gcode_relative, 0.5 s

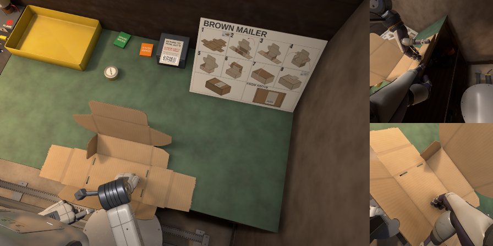R 222 -85 918, -41 -12 -90, 86 28 -43, 96, tips 16 -28 116, 20 96 126, 5 97 125, -13 97 122, -28 97 106. L 110 65 888, 5 -5 -100, -69 72 -7, 0, tips 27 -84 88, 27 -145 95, 5 -40 64, -10 -38 59, -21 -38 54. Base. Camera 208 -292 1871, 32 7 -94, 25 -97 1

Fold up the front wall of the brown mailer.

T1 M100 (index) 2.6 8.1 -2.8
T2 G91 G1 X39.8 Y7.1 Z22.1 A1.2 B1.3 C-5.9 S0.0
T2 M100 (index) -3.3 -0.4 -1.2
T2 M100 (little) -2.1 -0.8 1.3
